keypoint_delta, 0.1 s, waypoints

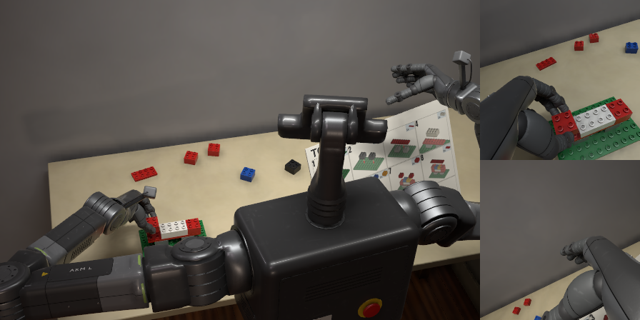R 369 914 1265, -87 43 24, 27 1 96, 96, tips 15 -12 123, 21 106 124, 4 106 125, -13 107 122, -28 104 102. L -178 1219 1118, 44 89 12, 23 2 -97, 26, tips 15 -25 124, 24 -66 125, 6 -66 125, -10 -43 56, -22 -42 51. Base. Camera 1297, 2 67 74, 100 -3 0

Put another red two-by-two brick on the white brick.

R500500500501501501501501501 L501505501496501513503501485t503471489i498516495m499515494r501501500l501501500 B500500500
